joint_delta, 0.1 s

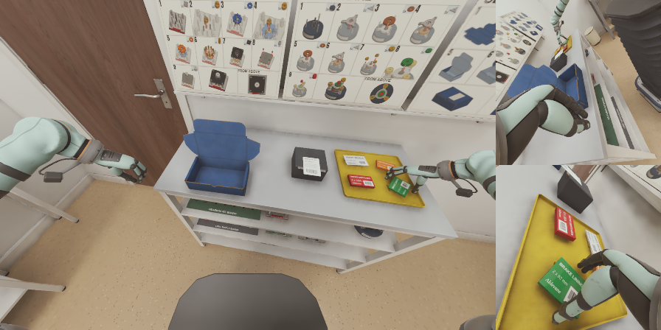R joints 36 70 -33 40 144 -82 -60, 471 -583 24, 0 0 -100, 72 69 0, 78, tips 12 -6 105, 18 85 105, 3 84 106. L joints 23 77 -13 104 136 -90 -30, 410 339 138, 0 0 -100, -22 98 0, 2, tips 13 -32 104, 18 -47 106, 3 -47 105. Torso joints 284. Base. Head 0 45. Camera 117 -1 549, 65 0 -76, 0 -100 0

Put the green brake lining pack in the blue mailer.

R499496500497496504496501t500500500i500500500m500500500 L500500500500500500500501t500500500i500500500m500500500 B500500500
